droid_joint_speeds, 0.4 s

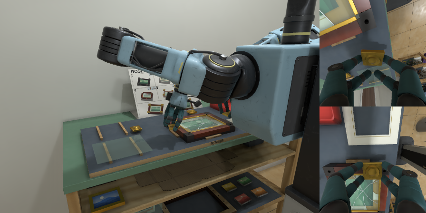R joints 123 33 -126 123 -74 62 77, 372 -104 92, 0 0 -100, -100 0 0, 38, tips 18 -28 130, 19 27 130, -19 27 131, -19 -28 130. L joints 115 47 -119 132 90 -90 61, 354 214 100, 4 34 -94, -94 33 8, 39, tips 18 27 130, 19 -28 131, -19 -10 127, -19 11 127. Torso joints 680. Base. Camera -309 548 416, 87 -38 -31, -41 -91 -2

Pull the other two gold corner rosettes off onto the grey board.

[0.00, 0.00, 0.00, 0.00, 0.00, 0.00, 0.00, 0.79, 0.000, 0.000, 0.000, 0.000, 0.000, 0.000, 0.000, 0.000, 0.000, 0.000, 0.000, 0.000, -0.09, -0.07, -0.18, -0.08, -0.10, -0.02, 0.61, 0.79, 0.000, 0.000, 0.000, 0.000, 0.000, 0.000, 0.000, 0.000, 0.000, 0.000, 0.000, 0.000, 0.000, 0.000, 0.000, 0.000]
